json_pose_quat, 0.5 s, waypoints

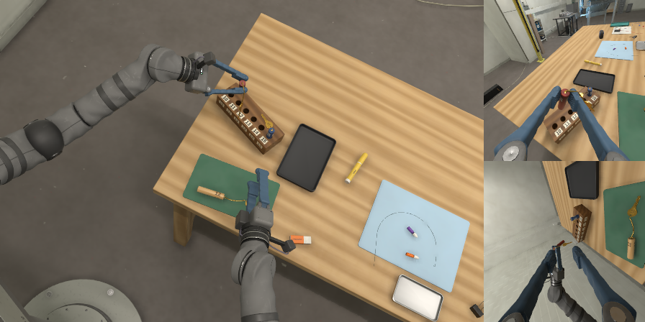R 675 -122 231, 72 60 -36, -41 -5 -91, 36. L 849 116 209, 72 -54 -44, -68 -66 -31, 16. Camera 270 -279 1286, 36 19 -91, 72 -68 14
{"right": {"position": [0.675, -0.122, 0.231], "rotation": [0.537, -0.702, 0.430, -0.184], "gripper": 0.036}, "left": {"position": [0.849, 0.116, 0.209], "rotation": [0.075, 0.745, -0.406, 0.524], "gripper": 0.016}}

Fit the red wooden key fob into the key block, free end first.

{"right": {"position": [0.675, -0.121, 0.231]}, "left": {"position": [0.882, 0.162, 0.163], "rotation": [0.097, 0.848, -0.219, 0.473], "gripper": 0.000}}
